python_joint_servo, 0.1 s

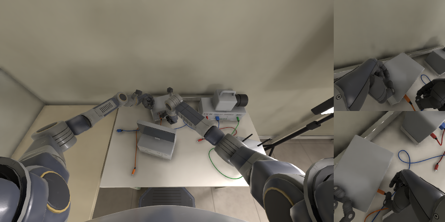R joints 3 37 -53 61 25 -75 124, 521 20 73, 6 65 -76, 21 -75 -63, 5, tips 17 32 105, 18 62 106, 6 44 73, -10 40 65, -21 39 59. L joints 36 54 -93 51 109 -30 -1, 594 85 107, -16 -66 -74, -99 11 11, 3, tips 17 -33 106, 18 -60 107, 6 -43 74, -10 -40 66, -22 -39 60. Torso joints 779. Base. Head 0 56. Camera 98 2 778, 56 0 -83, 0 -100 0
right.servo_j([0.058, 0.649, -0.924, 1.056, 0.441, -1.317, 2.162])
right.gripper.move(0.005)
right.move_thumb(0.017, 0.032, 0.105)
right.move_index(0.018, 0.062, 0.106)
right.move_middle(0.006, 0.044, 0.073)
right.move_ring(-0.010, 0.040, 0.065)
right.move_little(-0.021, 0.039, 0.059)
left.servo_j([0.620, 0.940, -1.621, 0.895, 1.899, -0.520, -0.022])
left.gripper.move(0.003)
left.move_thumb(0.017, -0.033, 0.106)
left.move_index(0.018, -0.060, 0.107)
left.move_middle(0.006, -0.043, 0.074)
left.move_ring(-0.010, -0.040, 0.066)
left.move_little(-0.022, -0.039, 0.060)
torso.move(0.779)
base.move(0.000, 0.000, 0.000)
head.move(0.002, 0.978)

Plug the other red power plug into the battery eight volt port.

right.servo_j([0.167, 0.599, -0.970, 1.169, 0.406, -1.330, 2.008])
right.gripper.move(0.010)
right.move_thumb(0.017, 0.030, 0.106)
right.move_index(0.018, 0.065, 0.107)
right.move_middle(0.006, 0.044, 0.075)
right.move_ring(-0.010, 0.040, 0.066)
left.servo_j([0.583, 0.926, -1.601, 0.838, 1.919, -0.547, -0.052])
left.gripper.move(0.014)
left.move_index(0.013, -0.080, 0.114)
left.move_middle(0.006, -0.044, 0.074)
left.move_ring(-0.010, -0.039, 0.066)
left.move_little(-0.021, -0.039, 0.060)
torso.move(0.778)
